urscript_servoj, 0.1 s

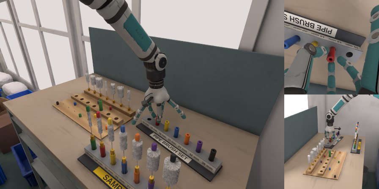R joints -2 59 78 -8 40 -52, 707 -3 79, 6 -9 -99, 51 86 -4, 28, tips 0 -23 147, 107 -35 134, 13 17 146, -13 17 146, -106 -35 135. Torso joints 841. Base. Camera 288 -454 517, 52 71 -47, 81 -58 2
servoj([-0.0285, 1.0259, 1.3575, -0.1355, 0.6988, -0.9126])
rq_move(210)
set_thumb([0.000, -0.023, 0.147])
set_index([0.107, -0.035, 0.134])
set_middle([0.013, 0.017, 0.146])
set_ring([-0.013, 0.017, 0.146])
set_little([-0.106, -0.035, 0.135])
set_torso([0.841])
set_base([0.000, 0.000, 0.0000])

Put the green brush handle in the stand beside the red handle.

servoj([-0.0291, 1.0100, 1.3640, -0.1342, 0.7080, -0.9139])
set_thumb([0.000, -0.023, 0.146])
set_index([0.112, -0.037, 0.130])
set_middle([0.013, 0.018, 0.146])
set_ring([-0.014, 0.018, 0.146])
set_little([-0.112, -0.037, 0.131])
set_base([0.000, 0.000, -0.0001])
